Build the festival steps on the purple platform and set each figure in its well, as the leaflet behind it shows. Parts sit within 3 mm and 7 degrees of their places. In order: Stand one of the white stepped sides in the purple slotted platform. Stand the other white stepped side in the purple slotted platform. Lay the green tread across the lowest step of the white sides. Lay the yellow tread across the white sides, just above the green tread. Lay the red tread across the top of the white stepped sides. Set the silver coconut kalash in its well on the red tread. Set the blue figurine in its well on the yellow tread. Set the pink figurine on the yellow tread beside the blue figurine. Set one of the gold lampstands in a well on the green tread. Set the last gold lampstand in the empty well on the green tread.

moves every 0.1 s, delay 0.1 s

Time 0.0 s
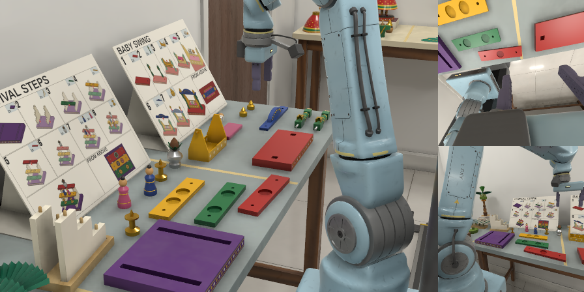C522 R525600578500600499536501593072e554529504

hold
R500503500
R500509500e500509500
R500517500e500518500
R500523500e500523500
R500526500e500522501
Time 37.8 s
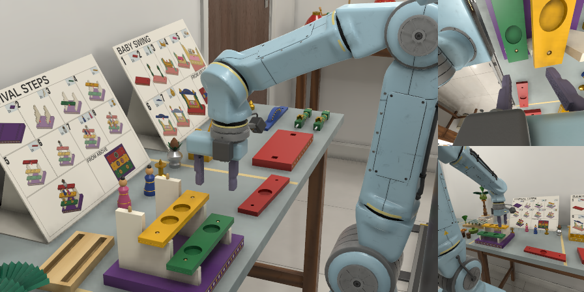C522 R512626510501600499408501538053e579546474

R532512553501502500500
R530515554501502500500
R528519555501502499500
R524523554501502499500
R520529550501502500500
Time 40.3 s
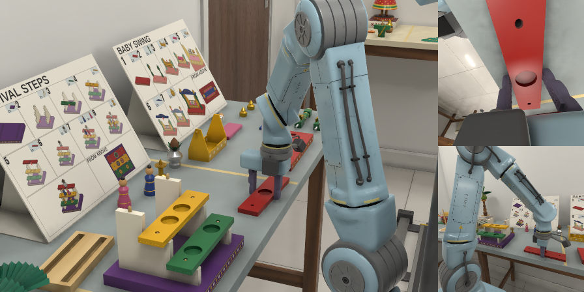C522 R535656558500600499410500544046e550549501

R500500500500500500490
R500500500500500500490
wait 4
R500493500
R499484499
R496471492
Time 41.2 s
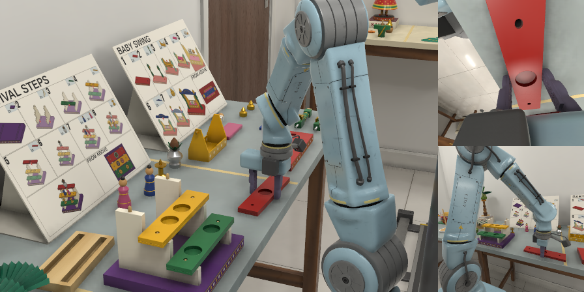C522 R535655558500600499410501544045e550548500

R491460484
R484457472
R477460462
R471465457500499500500
R467469455499498500500
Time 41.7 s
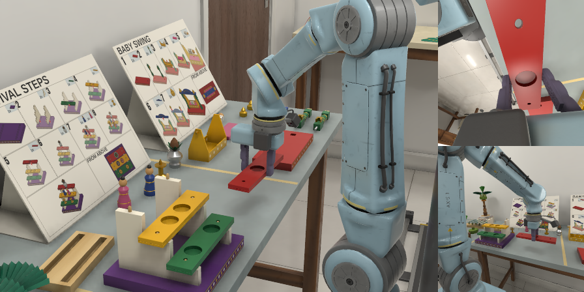C522 R529635547500600500410500544045e565545485

R465474454499497500500
R463477454
R460479455499498500500
R457482455499497500500
R457485457
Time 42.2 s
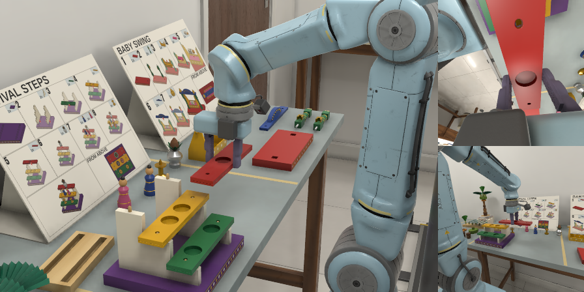C522 R510621522501600500408501540045e574545478

R455487457500498500500
R454491460
R455496464
R465503473
R476507482
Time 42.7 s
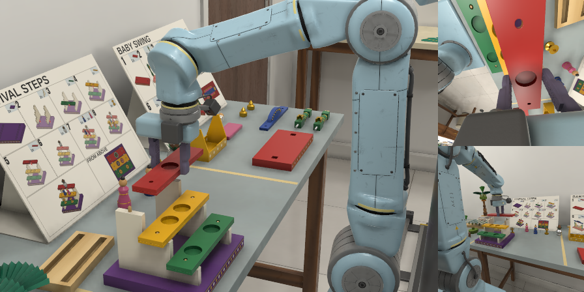C522 R486615500501600500407501537045e563545480

R489506493
hold
R500500500
hold
R500500500
R500504500500499500500
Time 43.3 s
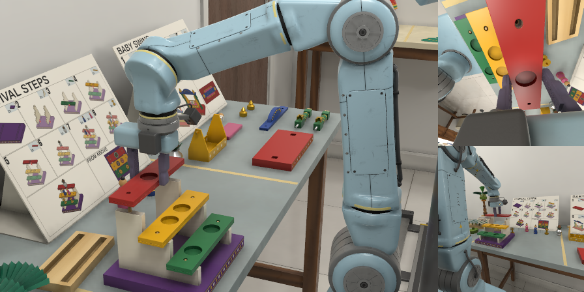C522 R480617495501600500407501537045e558545481

R500507500
R500508500
R501506500
R500506500
R500506500
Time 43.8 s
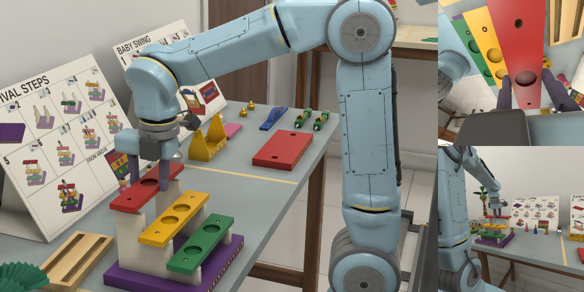C522 R480620495501600500407501537045e557545481

R500506500
R500505500
R500504500
hold
hold
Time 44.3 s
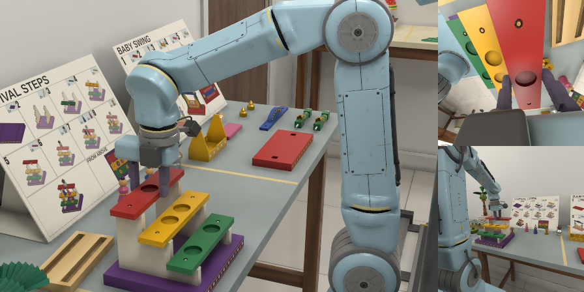C522 R480623495501600500407501537045e556545481

hold
R500500500500500500510
R500500500500500500508
hold
hold
hold
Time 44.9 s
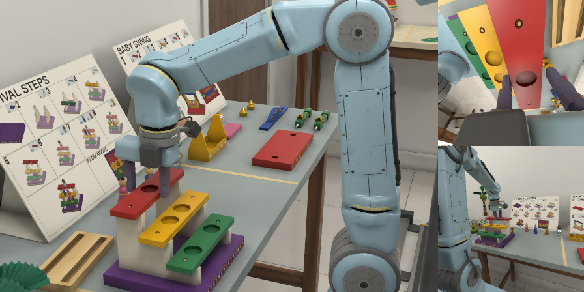C522 R480623495501600500407501537054e556545481

hold
R501497500
R502494499
R502488499
R501484502500500500496
R499484515499504500500
R498488530499509500500
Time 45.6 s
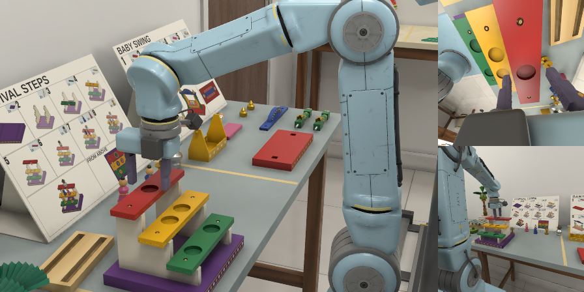C522 R481618495501600500407501537052e558545481

R497495541498519501500
R497499545497528502500
R496502545496533503500
R496503541497534503500
R497504540498534503500
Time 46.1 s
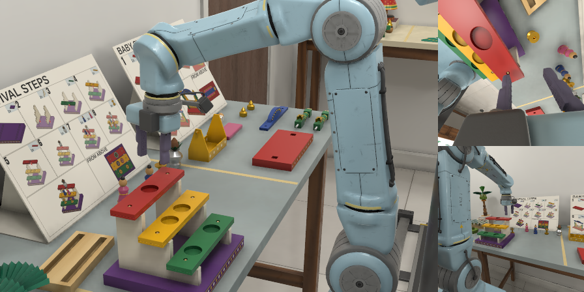C522 R479615516497600495429501570050e553546485

R496505542498535504500
R496506542499535505500
R496506541499534504500
R496507541500533504500
R496507541501533505500
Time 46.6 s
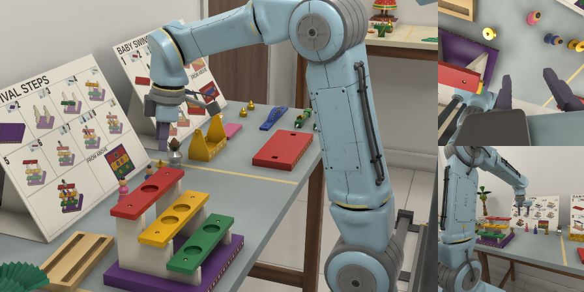C522 R477618538487599497486501599050e546548491

R497508542501535505500
R497508541501534504500
R496509542502534504500
R497509541503534504500
R498510540503533504500
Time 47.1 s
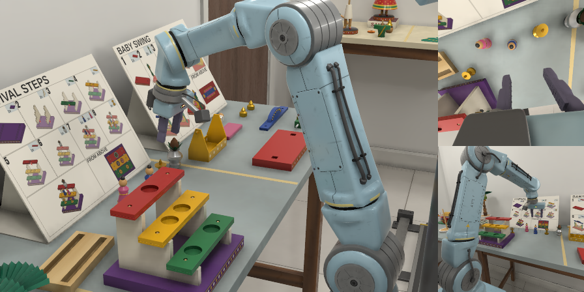C522 R474623561481598510548500588050e538551498

R498511540503534503500
R498513540504534502500
R497514540505533502500
R498518542504531502500
R498521541504527501500
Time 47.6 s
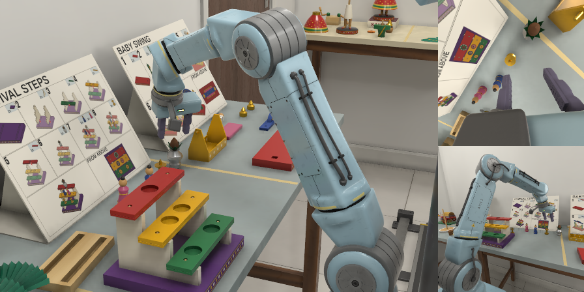C522 R473629583488596527591499541050e524558505

R498522532503518501500
R499518519501507501500
R500510510500502500500
hold
R500499499
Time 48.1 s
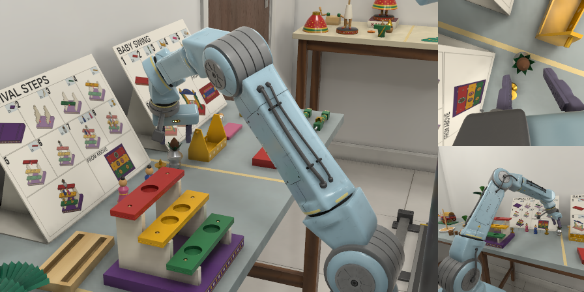C522 R472639598496594532599500515050e513567513

hold
R500501500
R499507502
R500515505501500501500
R500523508
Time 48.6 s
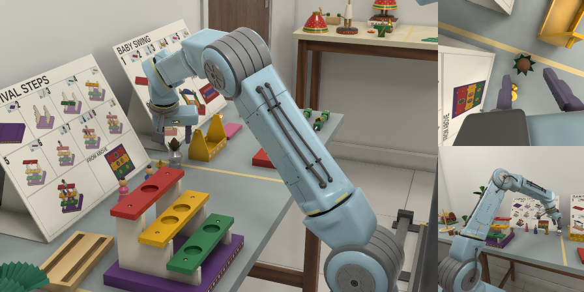C522 R472640598496594533599499515050e512568513

R501527510
R501524509
R502515506
R502506503
hold
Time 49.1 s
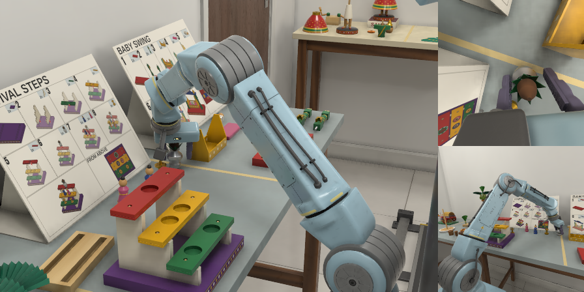C522 R472652602495594533599500515050e510572518

hold
R500500500500500500460
R500500500500500500460
R500500500500500500460
R500500500500500500463
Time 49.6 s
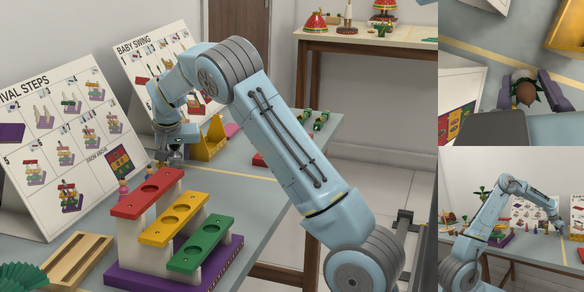C522 R473652602495594533599500515037e510572518

hold
hold
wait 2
R500493500
R500485498
R499472490
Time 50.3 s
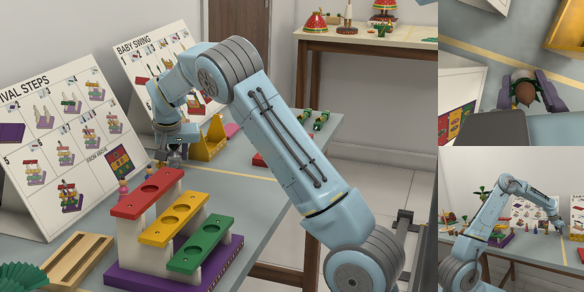C522 R473651602495594533599500515036e510572518

R497463480
R496460466
R496463456500499499500
R495467449500493499500
R495471447499488500500
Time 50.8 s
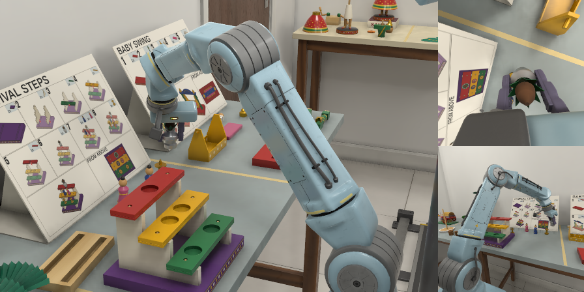C522 R471633589495594534599500515036e516562505

R496474444499483500500
R496476443500480500500
R497477442500479500500
R497479441500478500500
R498480440500478500500
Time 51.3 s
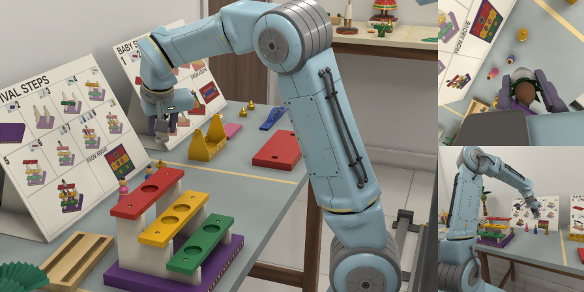C522 R469618559484594530589500545036e536550489

R499482441499479500500
R500484439499479500500
R501486438500478500500
R501487438500478500500
R503489438500479500500
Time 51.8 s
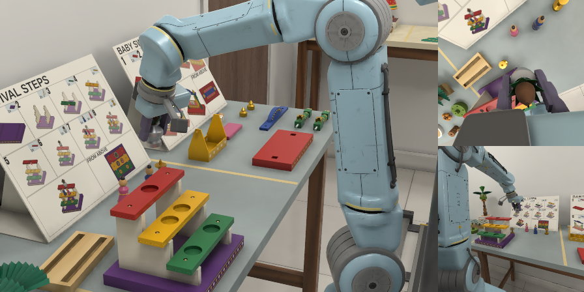C522 R470609526473594522564500577036e557545483

R504494440499481499500
R504499444499485499500
R503507459500491500500
R503512475500496500500
R501509489
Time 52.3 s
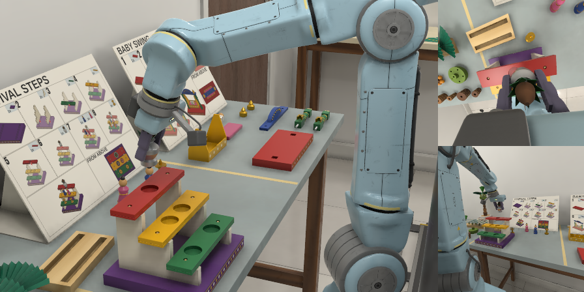C522 R472607496469594513538500592036e568545482

R500503496
hold
hold
R499506500
R499511500500500501500
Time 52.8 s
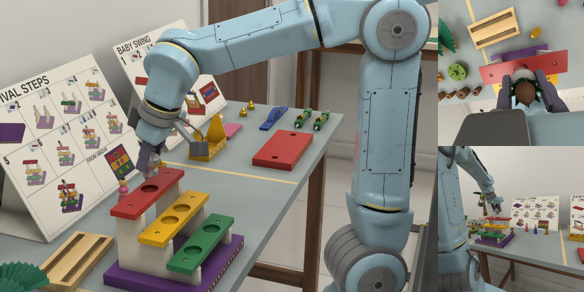C522 R472609493469594512537500593036e569545482

R499513500
R500511500
R500510500
R500508500
R500507501
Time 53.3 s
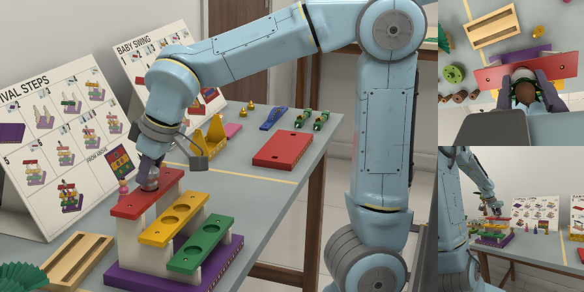C522 R472616493468594512537501593036e567545481

R500506500
R500504500
hold
hold
R500501500500500500511
hold
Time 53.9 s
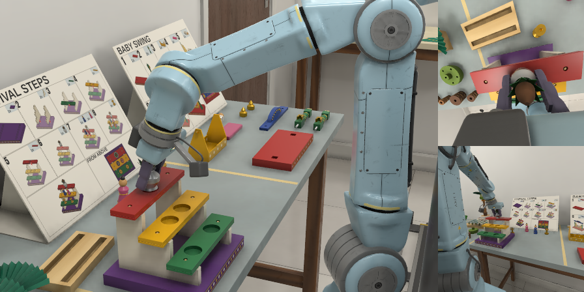C522 R472618493468594512537500593036e566545481

R500500500
hold
hold
hold
R501497499
R502494497
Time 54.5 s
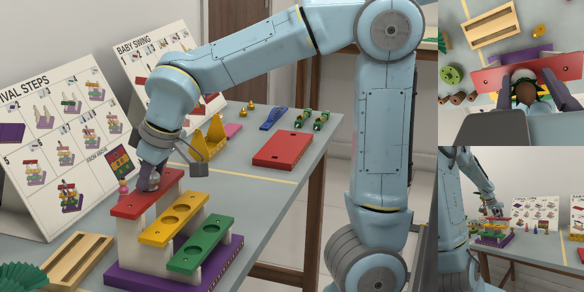C522 R472618493468594512537500593047e566545481

R504487496
R506481497
R509474497
R511470497500499500489e517501506
R511471504
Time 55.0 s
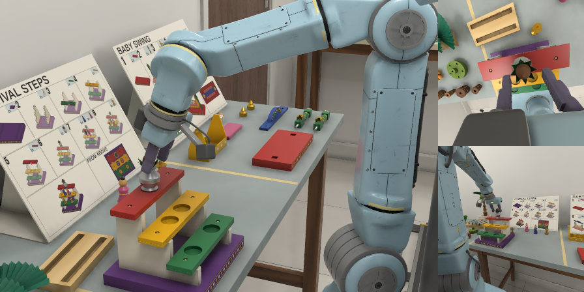C522 R475608491468594513537500593047e572545482

R510475515
R507487533
R503500548
R499511556500501499500
R497518556
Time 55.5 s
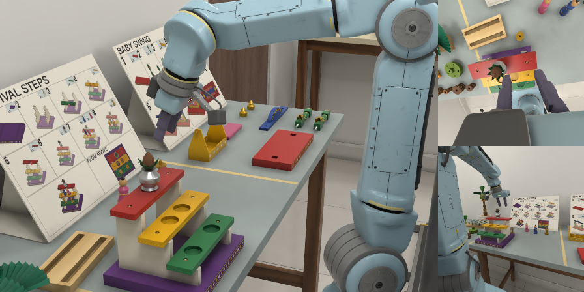C522 R479600507468594512536501593036e576545484

R495524555
R494527553
R492530552
R491532551
R490536549
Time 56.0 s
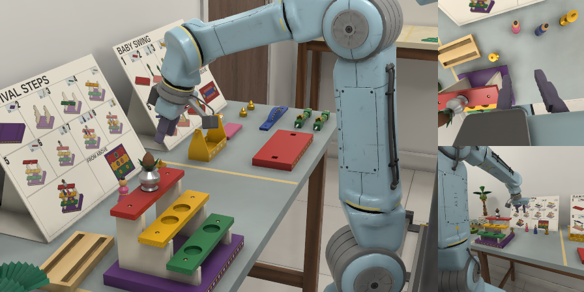C522 R475614536469594512537501593036e559545484

R489539545
R488541539
R487542532
R489533520
R492523509
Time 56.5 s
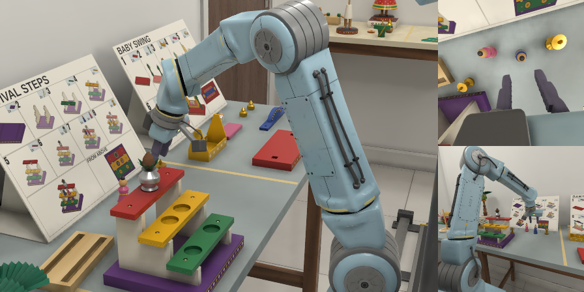C522 R469635558469594512537501593036e533552492

R496512503
hold
hold
hold
hold
R497506500
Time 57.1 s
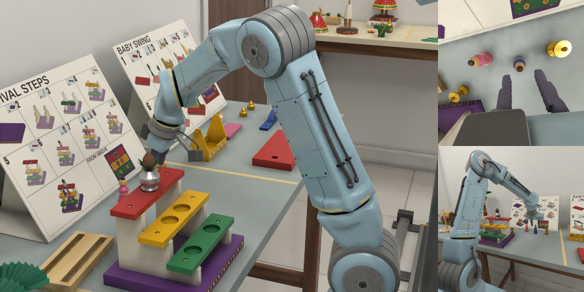C522 R468640559469594512537501593036e528554495

R495513501
R493521503500499499500
R493524504
R494519505500500500500
R497512505
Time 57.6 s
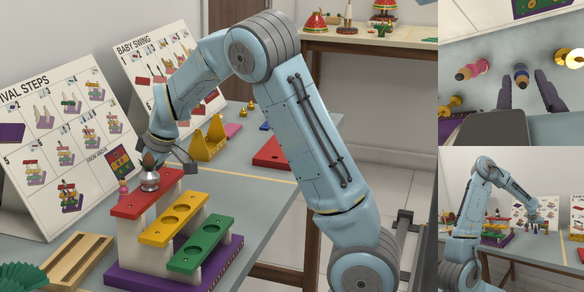C522 R465649560469594512536500593036e522557498

R499506503
hold
hold
R500500501500500500464
hold
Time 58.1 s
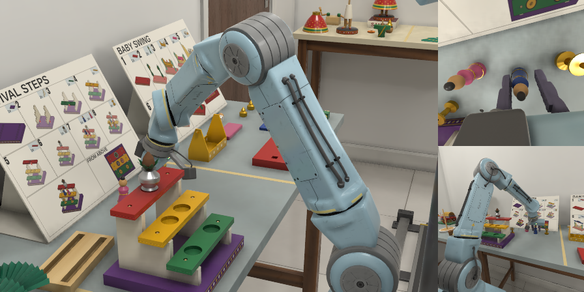C522 R464651561469594512537500593036e520558499

R500500500
hold
hold
hold
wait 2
R500493500
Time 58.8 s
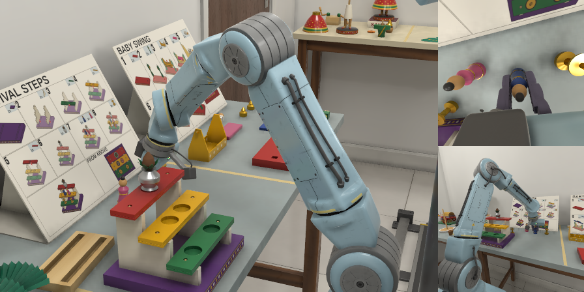C522 R464651561469594512537500593023e520558500

R502484499
R508471497
R515462493e523486483
R526458485
R535460477
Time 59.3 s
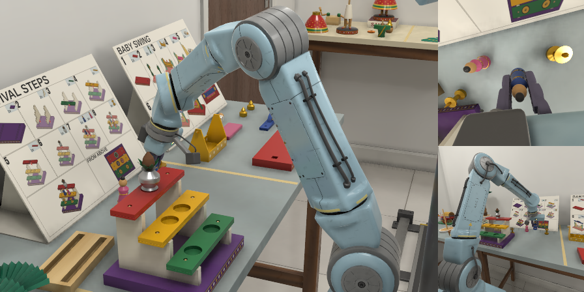C522 R468640560469594512537500593023e527554495

R541465471
R541471465
R537476459
R532479455
R525482449
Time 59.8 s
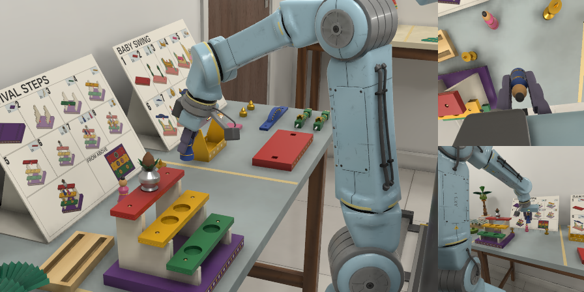C522 R488622544469594512537500593023e561545486

R518485444
R508489440
R499492439
R489496438
R482500442500500500500
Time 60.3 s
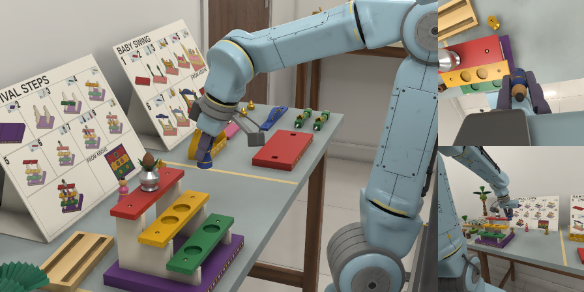C522 R496614514469594513537500593023e587547482

R474504446
R471507451
R476510465
R484512478
R491508489
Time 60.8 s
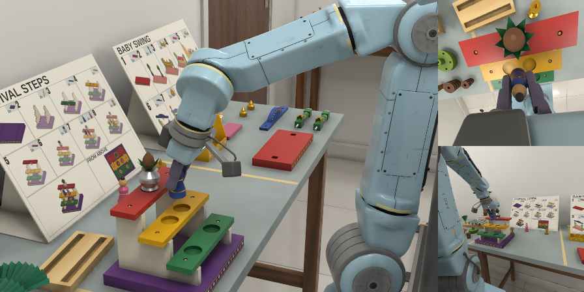C522 R484616488469594513537499593023e579545480

R497503497
hold
hold
R500506500
R500512500
